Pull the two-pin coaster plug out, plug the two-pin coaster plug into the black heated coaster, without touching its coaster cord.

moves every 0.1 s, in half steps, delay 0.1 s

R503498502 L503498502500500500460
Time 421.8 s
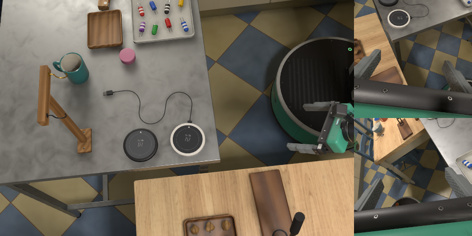C567 R523732481512550414407536508110e577757575 L563736336432567530545505589110e666764320

L490498508500496500460
L471500517499490502460
L448502527500482504460
L430506534501472506460
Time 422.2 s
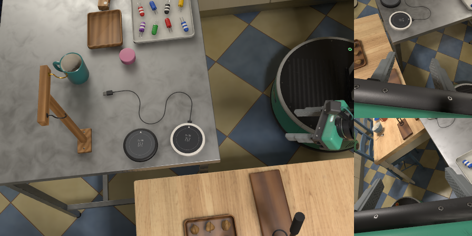C567 R523732481512550414407536508110e577757575 L559737338430567526540505591052e665763319

L422506534501466506480
L424504531501464506500
L429502527500464507500
L435502526500464507500
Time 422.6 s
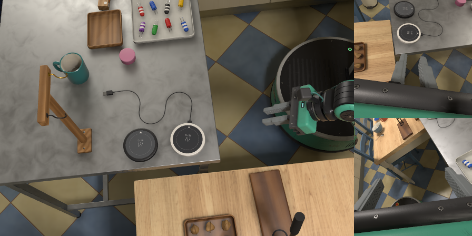C567 R523732481512550414407536508110e577757575 L542739345424564509516505598022e658755314

L439502523500464507500
L442502521502464508500
L445502520503464507500
L448502520501464506500
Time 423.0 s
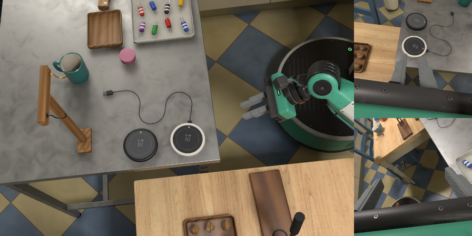C567 R523732481512550414407536508110e577757575 L528740349421561489490505599022e648739309

L452502517500464504500
L456502518501464506500
L458502519501464506500e408364528
L461502518501466506500e404386542
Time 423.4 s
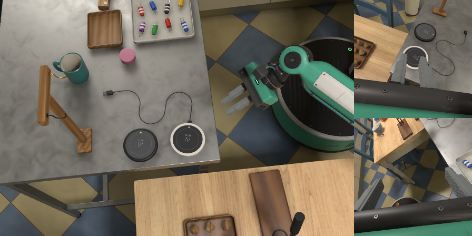C567 R523732481512550414407536508110e577757575 L518741352425558468463503593022e632709309

R502498501 L462504519501466506500
L464502520500464507500
L469502521501464506500
L469502521501466506500
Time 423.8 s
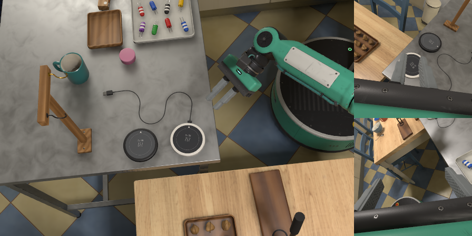C567 R523732481512550414407536508110e577757575 L509742356434555450440501580022e611688319

R503498502 L471502520501466506500
L475504522501464506500
L476504523501464506500
L475504525501466506500
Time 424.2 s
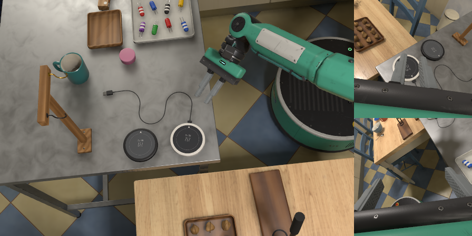C567 R523732481512550414407536508110e577757575 L502744360447554434421498561022e594679332

L478504524501466506500
L481504526501466506500
L484504526501468506500
L488502523501472503500e452514551
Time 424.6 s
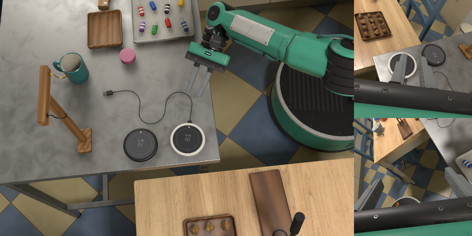C567 R523732481512550414407536508110e577757575 L497745365464553423408494539022e579678346

L492500516501480503500
L495500511501486503500
L498500508499492502500
hold
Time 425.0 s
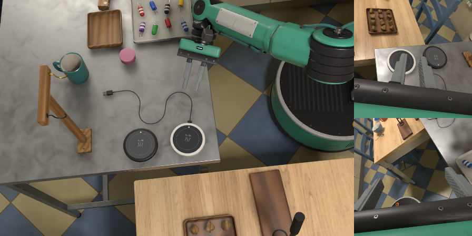C567 R523732481512550414407536508110e577757575 L495746368474552419404492525022e572680354

L502498501500500500500
hold
hold
hold
hold
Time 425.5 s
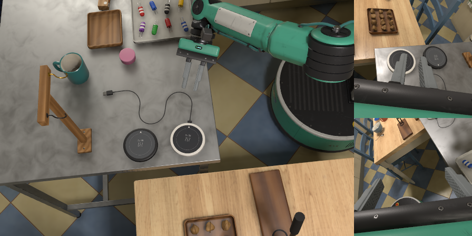C567 R523732481512550414407536508110e577757575 L495746369475552419403492525022e572680355

L504496500
L504494500
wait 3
L503498499
L505492496
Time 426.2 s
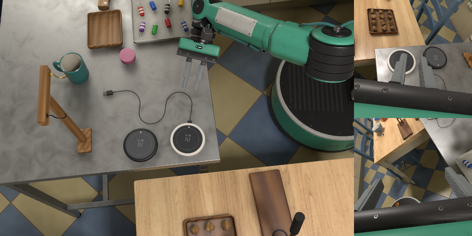C567 R523732481512550414407536508110e577757575 L495745369475552419403492525022e572680355

L506482490499500502500
L508472484500502504500
L510462476500502504500e521480485
L514454469500502504500e529470483
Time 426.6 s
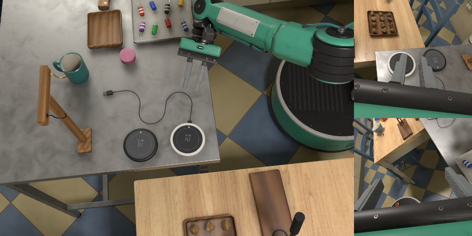C567 R523732482512550414407536508110e577757575 L496743366473552419404491525022e574678353

L519448465497504505500e534470479
L524442461499504506500e543470472
L529438457499504506500e551468470
L533438454499504506500e558470467
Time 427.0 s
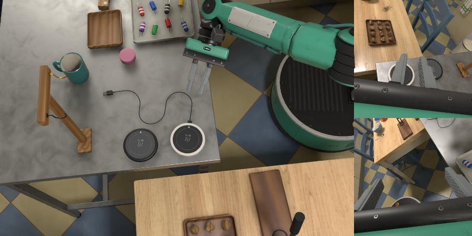C567 R523732482512550414407536508110e577757575 L499732359469550419405487528022e583671347

L537438455500504507500e563474463
L542438455502506508500e569476460
L548444457501508506500e574480461
L550450460501508506500e574488464
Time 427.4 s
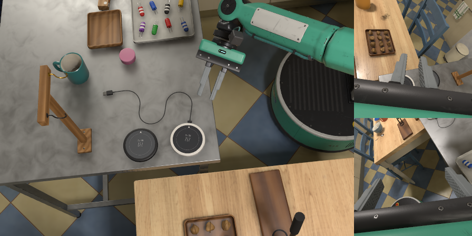C567 R523732481512550414407536508110e577757575 L507719349463549421407482532022e598665338

L552454466503508507500e575496462
L550460472505508508500e574502461
L550468477505510508500e571508464
L549476486506512506500e568516467
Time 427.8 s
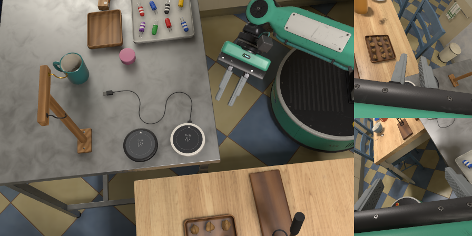C567 R523732481512550414407536508110e577757575 L517710341456549425410477538022e615664329

L545480492506512506500e562522468
L540484499505514508500e556524471
L536488506505514508500e549528474
L533490511506514506500e541530479
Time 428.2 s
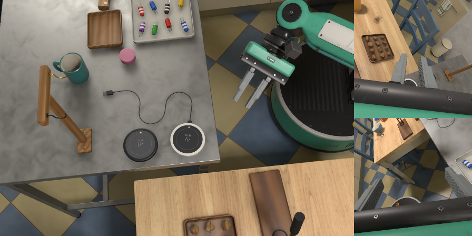C567 R523732481512550414407536508110e577757575 L526706339446549432416470546022e630669321

L529492513504514505500e536530480
L526494516503512507500e527526484
L522496518503512507500e523526486
L517496518502512504500e518522490
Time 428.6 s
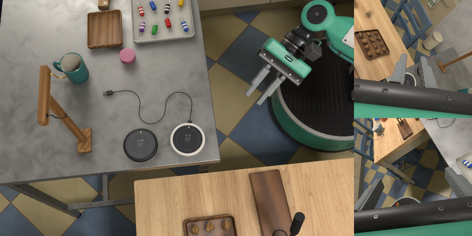C567 R523732481512550414407536508110e577757575 L532705342437549440423465553022e639677316

L514496516502510504500e511518493
L510496514502506504500
L508496510501504503500
hold
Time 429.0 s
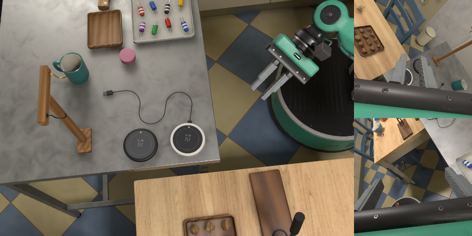C567 R523732481512550414407536508110e577757575 L534704345431548446428461558022e643682314

L504498505
hold
hold
hold
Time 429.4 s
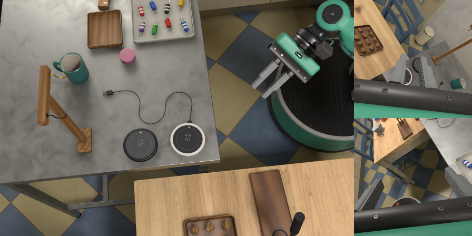C567 R523732481512550414407536508110e577757575 L535704345430547446429461558022e643682313

hold
L510518495506504499500
L518538490511508497500e519578474
L522552488514512497500e538556484
L523556489512512496500e562492503
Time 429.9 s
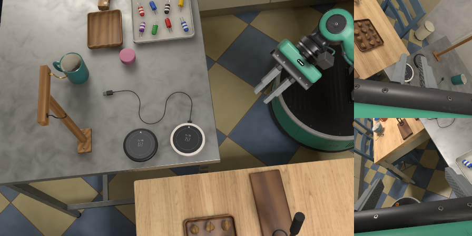C567 R523732481512550414407536508110e577757575 L536710344429551452431459559022e645691310

L528562489513510494500e571466511
L531574488514510492500e567470513
L530588486514510492500e555478513
L526600481511508490500e534486509
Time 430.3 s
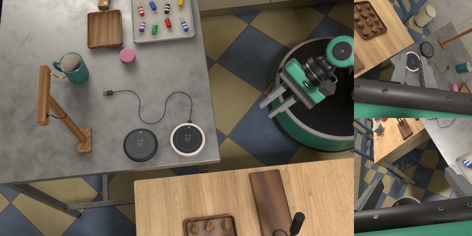C567 R523732482512550414407536508110e577757575 L542725341427558464434456561022e660687312

L520606482507502488500e504498500
L509604489500494488500e463526487
L494598499490486486500
L477580507482480487500
